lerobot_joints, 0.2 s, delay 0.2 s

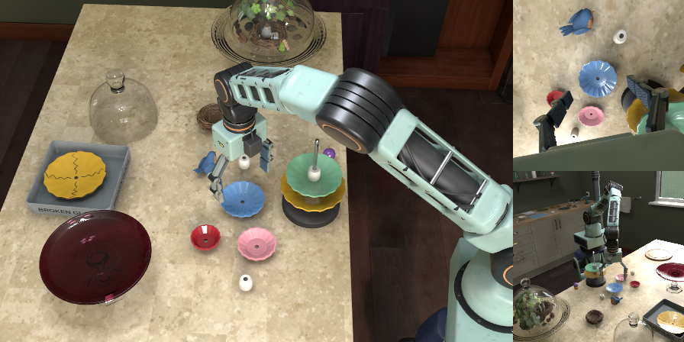R joints -3 48 -37 88 33 56 -8, 543 -209 80, -1 0 -100, -59 -81 1, 117. Torso joints 442. Base. Camera 304 623 1143, 16 -62 -77, -97 -24 0
{"j1.pos": -2.6, "j2.pos": 48.3, "j3.pos": -37.3, "j4.pos": 87.8, "j5.pos": 32.7, "j6.pos": 55.9, "j7.pos": -8.3, "grip.pos": 85, "t1.pos": 441.5, "forward.pos": 0.0, "left.pos": 0.0, "turn_left.pos": 0.0}

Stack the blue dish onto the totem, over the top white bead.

{"j1.pos": -2.3, "j2.pos": 49.2, "j3.pos": -36.5, "j4.pos": 88.7, "j5.pos": 33.8, "j6.pos": 53.3, "j7.pos": -9.0, "grip.pos": 85, "t1.pos": 441.2, "forward.pos": 0.0, "left.pos": 0.0, "turn_left.pos": 0.0}
